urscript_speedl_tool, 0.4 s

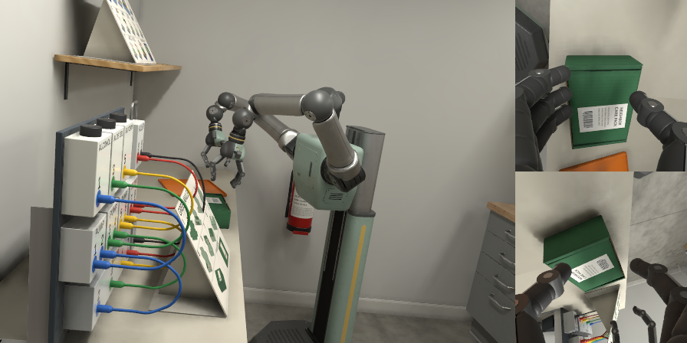R -124 415 1979, 18 87 -45, 98 -21 -1, 60, tips 0 -40 145, 23 103 129, 0 38 147, -23 102 129. L -73 406 1667, -18 98 -4, -96 -18 -19, 60, tips 0 39 145, 23 -39 147, 0 -38 147, -23 -38 146. Base. Camera 1451, 3 21 98, 99 -13 0

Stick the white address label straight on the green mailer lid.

halt
